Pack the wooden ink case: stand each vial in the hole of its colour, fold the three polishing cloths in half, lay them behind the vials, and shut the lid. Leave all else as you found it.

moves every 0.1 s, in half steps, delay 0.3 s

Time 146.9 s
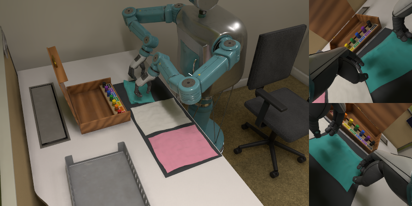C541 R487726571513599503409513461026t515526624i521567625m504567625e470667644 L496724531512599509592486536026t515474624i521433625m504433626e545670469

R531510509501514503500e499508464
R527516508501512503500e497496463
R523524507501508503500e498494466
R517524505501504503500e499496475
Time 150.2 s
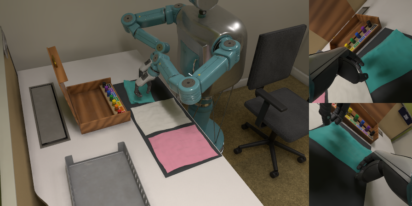C541 R499734574508600502403508477007t516537624i521566626m504553625e470670631 L496724531512599509592486536026t515474624i521433625m504433626e545670469

Rt500505500
Rt500505499
Ri500496499m500497499
Rt501512495i500489497m500494497
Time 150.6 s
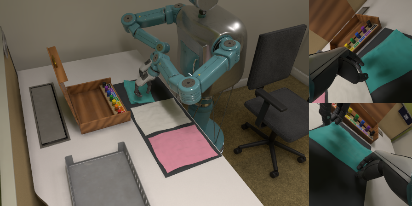C541 R499734574508600501403508477001t515541625i521566626m504548626e470670631 L496724531512599509592486536026t515474624i521433625m504433626e545670469

Rt502523489i500482494m501490494
Rt503528484i499480492m501488492
Rm501491494
R500502500t502522487m500494496
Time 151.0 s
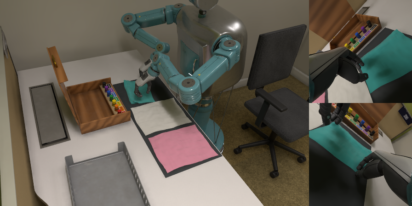C541 R499734574508600502403509477000t516546624i521562625m504547626e470671631 L496724531512599509592486536026t515474624i521433625m504433626e545670469

Rt503521488m500496498
R500504500
hold
Rm500497498
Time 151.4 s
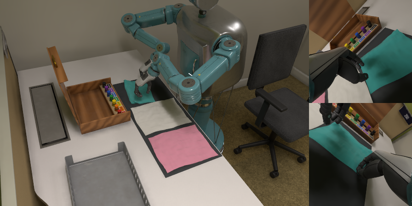C541 R500734574509600502403509477000t516552621i521559624m505539621e470671631 L496724531512599509592486536026t515474624i521433625m504433626e545670469

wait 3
R496492499500498500500
R492482498502498501500e493472496
R489476496502496501500e491460495
R487476496502494501500e492460500
R482482499499494502500e495470509
R476488497499494502500t502518489i500486494m500502499
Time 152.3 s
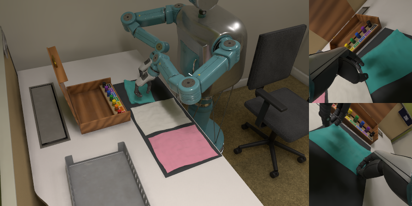C541 R498732574508600502403509476000t516552621i521559624m505539621e470668631 L496724531512599509592486536026t515474624i521433625m504433626e545670469

R474492496499494502500t501510494i500491497m499504501
R472494496499494504500t500502498i500496499m499506503
R474498496499494504500t499494501i500501501m499507504
R478498495499496502500t499492502i500503501m499507504
